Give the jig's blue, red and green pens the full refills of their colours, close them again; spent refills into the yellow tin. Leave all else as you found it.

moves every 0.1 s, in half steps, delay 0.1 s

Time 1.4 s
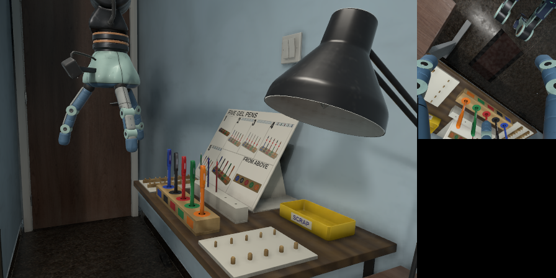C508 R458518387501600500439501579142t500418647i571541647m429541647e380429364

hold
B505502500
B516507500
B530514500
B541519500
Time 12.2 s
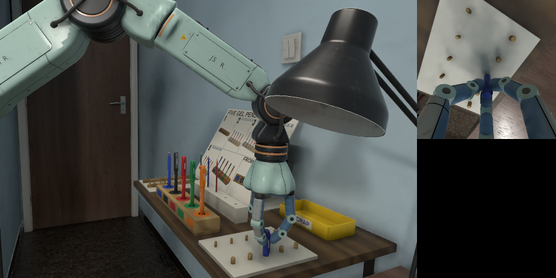C508 R530564391500600500543500410007t500488646i511506646m491505646e453463389

Rt500497500i502501500m498501500
Rt500495500i504502500m496502500
Rt500492500i507504500m492505500
Ri505503500
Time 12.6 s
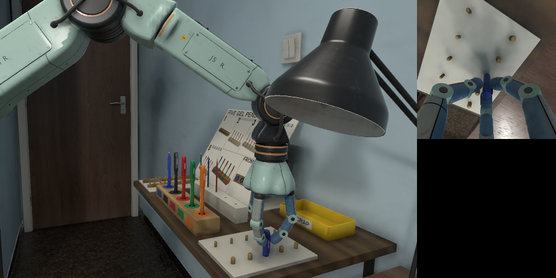C508 R530564391500600500543500410014t500484646i514508646m488507646e453463389

Rt500496500m495503500
Rt500499500
hold
hold
R500468500t500505500i496498500m504498500
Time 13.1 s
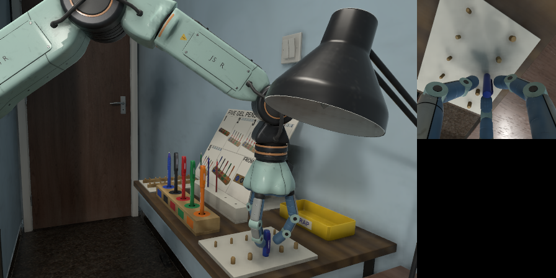C508 R530564391500600500543500410026t500479647i518510646m482510646e453463389

R500434500500502500500
R499406503500506500500m504498500
R495392508500510500500t500503499i497498499m504498499
R484396527500512500500t500501500i500501500m501500500
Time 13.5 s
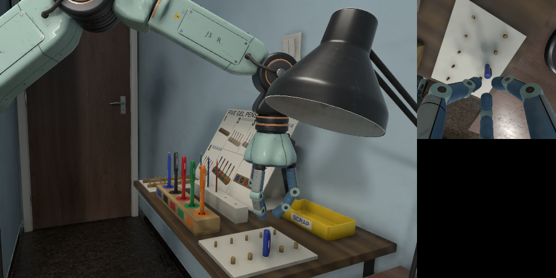C508 R530548392500600500540500408017t500484647i515508646m485508647e449459389

R468410551500514500500i500500501
R451442576501514502500i500500501
R440474592501512502500
R436494597499510503500
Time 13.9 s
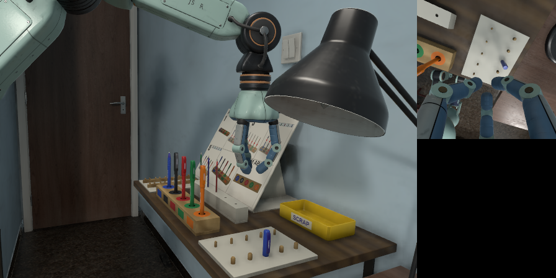C508 R522532405500600500530500405016t500484647i514508647m486508646e440450392

R434500598498510501500
R434502598500512500500
R434502601501512502500
R435504600501510502500
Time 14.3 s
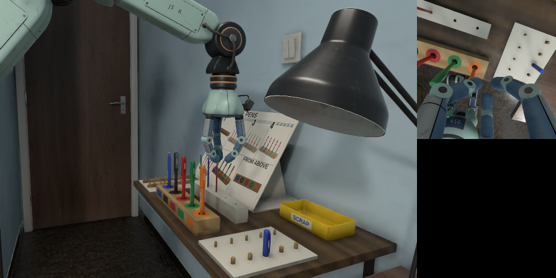C508 R507532426500600499522499402016t500484647i514508647m486508646e430445399

R435504600501510502500
R434502598501510502500
R434502598503512501500
R434504598502512499500
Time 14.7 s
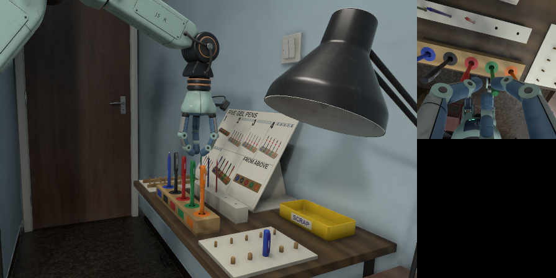C508 R493533449500600499514499401016t500484647i514508647m486508646e424444405

R434504598500510500500
R435502600501510502500
R440502592501510502500
R452504570501508502500
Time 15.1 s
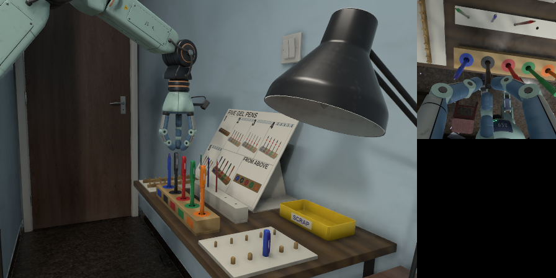C508 R479533471500600499506499400016t500484647i514508647m486508646e421445412

R467502549
R484500524503502501500
hold
hold
